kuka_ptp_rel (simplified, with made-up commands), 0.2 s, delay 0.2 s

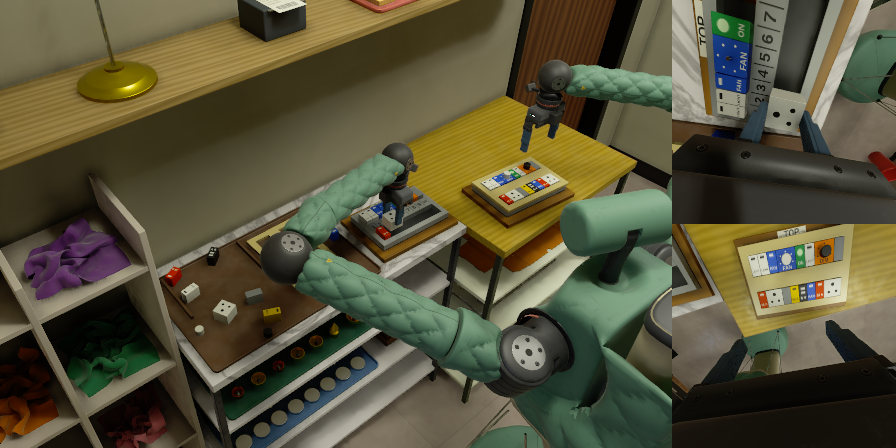R joints 149 66 -120 124 -58 99 -126, 539 -348 1105, 0 0 -100, 0 -100 0, 110. L joints 113 39 -102 115 -73 85 -17, 671 86 939, 1 0 -100, -100 0 -1, 44. Torso joints 468. Base. Camera -345 1020 2130, 61 -44 -67, -58 -81 0

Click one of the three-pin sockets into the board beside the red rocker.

L: PTP_REL {A1 -0.23, A2 -0.49, A3 -0.38, A4 -0.26, A5 -0.07, A6 0.60, A7 0.09}
L: GRIP(33.8)
